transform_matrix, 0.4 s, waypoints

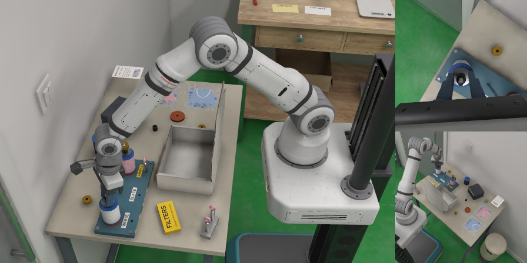R 639 172 120, 14 8 -99, 51 -86 0, 28. Base. Camera 361 985 1182, 1 -72 -70, -100 -2 0
matrix: 0.849 0.509 0.140 0.639 0.502 -0.860 0.084 0.172 0.164 -0.001 -0.987 0.120; gripper: 0.028
base: 0.000 0.000 0.000

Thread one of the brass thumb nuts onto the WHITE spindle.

matrix: 0.845 0.517 0.140 0.643 0.510 -0.856 0.086 0.169 0.164 -0.001 -0.986 0.165; gripper: 0.046
